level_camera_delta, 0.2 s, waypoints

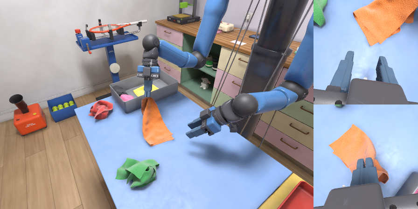R -55 435 633, -10 84 -53, -98 0 19, 2. L 123 508 479, -68 71 20, 28 0 96, 41. Base. Camera 607, -2 62 79, 100 3 0

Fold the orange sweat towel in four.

R504490500497503501502 L500500500 B500500500
